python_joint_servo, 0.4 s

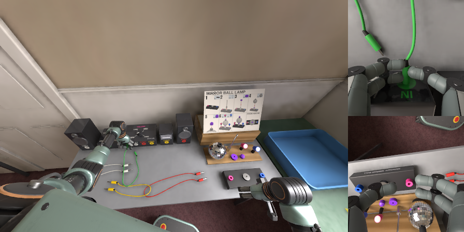R joints -15 24 132 25 -103 -88, 354 -281 177, 17 4 -98, -25 97 0, 26, tips 0 -22 130, 12 21 130, -12 21 130. L joints 20 28 58 27 -84 -88, 476 478 35, -5 -1 -100, -29 96 0, 4, tips 0 11 129, 12 -9 130, -12 -10 131. Torso joints 810. Base. Camera 131 22 815, 69 19 -70, 26 -96 0
right.servo_j([-0.265, 0.416, 2.300, 0.430, -1.798, -1.531])
right.gripper.move(0.026)
right.move_thumb(0.000, -0.022, 0.130)
right.move_index(0.012, 0.021, 0.130)
right.move_middle(-0.012, 0.021, 0.130)
left.servo_j([0.343, 0.494, 1.016, 0.467, -1.472, -1.533])
left.gripper.move(0.004)
left.move_thumb(0.000, 0.011, 0.129)
left.move_index(0.012, -0.009, 0.130)
left.move_middle(-0.012, -0.010, 0.131)
torso.move(0.810)
base.move(0.000, 0.000, 0.000)

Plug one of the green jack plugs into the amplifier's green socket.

right.servo_j([-0.266, 0.416, 2.301, 0.430, -1.798, -1.530])
right.move_thumb(0.000, -0.022, 0.129)
right.move_index(0.012, 0.022, 0.130)
right.move_middle(-0.012, 0.022, 0.130)
left.servo_j([0.321, 0.508, 1.074, 0.483, -1.503, -1.514])
left.gripper.move(0.026)
left.move_thumb(0.000, 0.021, 0.129)
left.move_index(0.012, -0.020, 0.130)
left.move_middle(-0.012, -0.020, 0.130)
